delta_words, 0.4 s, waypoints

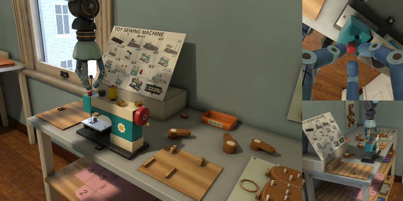R -200 254 767, 2 100 -1, 86 -2 -51, 21, tips 0 -18 147, 16 9 147, -16 9 146. Base. Camera 435, 2 37 93, 100 -5 0

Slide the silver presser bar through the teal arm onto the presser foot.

R left 35 down 8 away 151 ccw 22 tipleft 1 open 4t500498500i502501500m498501500 B500500500
